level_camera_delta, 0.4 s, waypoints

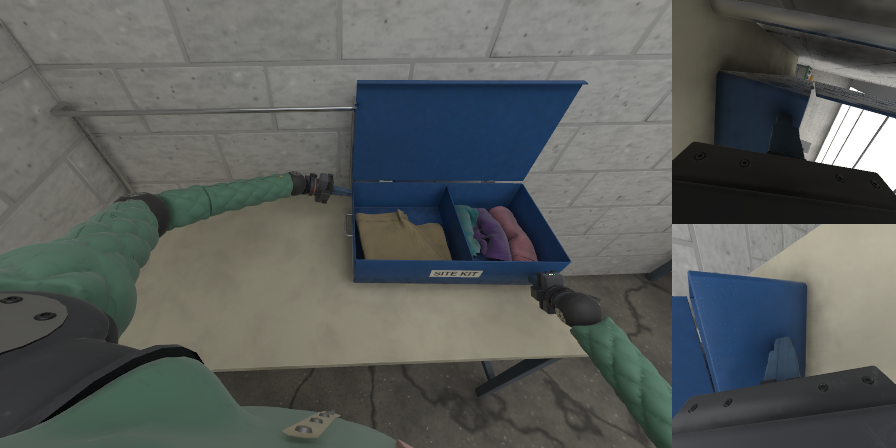R 621 793 454, 15 63 76, 18 74 -64, 0. L 46 740 800, 96 27 6, 27 -96 1, 0. Base. Head 20 49. Camera 859, 0 76 66, 100 0 0

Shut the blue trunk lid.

R499498496502498500505 L513500499500501499504 B500500501
